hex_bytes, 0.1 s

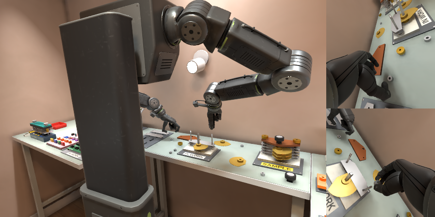R 210 293 901, -1 100 0, 24 0 97, 7, tips 13 30 104, 20 51 105, 5 49 105, -8 36 48, -19 34 44. L 18 378 1099, 0 100 0, -100 0 9, 28, tips 13 -11 91, 13 -68 91, 5 -37 62, -9 -33 55, -18 -33 50. Base. Camera 425, -2 20 98, 100 8 0

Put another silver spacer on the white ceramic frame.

800800800800800800FFF7F97F1806800800800800800800800800800800800800800800800800800800A5B800800800800800800800800800800800800800800800800800800
